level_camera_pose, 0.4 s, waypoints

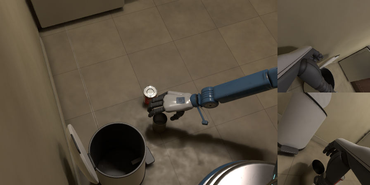R 121 1586 715, -40 92 2, -92 -40 3, 103, tips 22 5 176, 30 130 178, 6 129 178, -18 129 173, -39 128 155. L -72 1110 207, 8 33 94, 96 -27 1, 136, tips 21 15 175, 30 -148 177, 6 -149 178, -18 -150 173, -40 -147 146. Camera 1734, 0 88 47, 100 0 0
R530897429460592502408460503103t500500500i500500500m500500500r500500500l500500500 L482777302508533594596473501136t500500500i500500500m500500500r500500500l500500500

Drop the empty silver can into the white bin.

R529912428461592502408461503090t500508500i500495500m500492500r500492500l500492501 L482777302508532594596473501136
